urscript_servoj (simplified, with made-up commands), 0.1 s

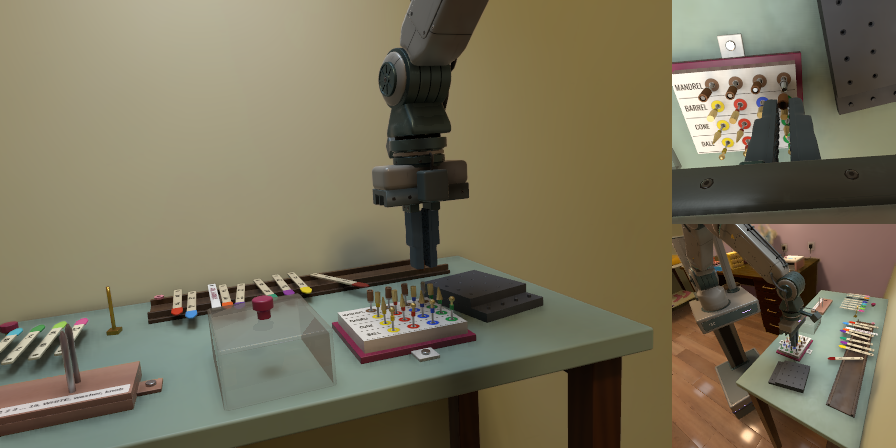R joints -4 43 20 93 -18 48 6, 589 168 83, 0 0 -100, 42 -91 0, 8. Torso joints 560. Camera -25 176 232, 97 16 -16, 15 -99 -8
servoj([-0.0677, 0.7426, 0.3453, 1.6220, -0.3107, 0.8355, 0.1036])
rq_move(237)
set_torso([0.560])

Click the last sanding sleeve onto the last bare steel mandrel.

servoj([-0.0707, 0.7575, 0.3386, 1.6290, -0.3165, 0.8128, 0.1070])
rq_move(238)
